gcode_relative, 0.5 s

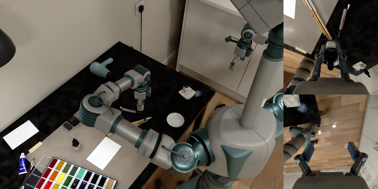R 419 -399 203, -1 1 -100, 30 -95 -1, 96. L 461 163 141, -1 0 -100, 80 -60 -1, 28. Camera -254 540 1197, 56 -30 -77, -47 -88 0

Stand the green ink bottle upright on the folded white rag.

T1 G91 G1 X0.0 Y-0.4 Z-0.1
T2 G91 G1 X7.8 Y-114.2 Z-1.6 A0.1 B-0.1 C-12.6 S14.9
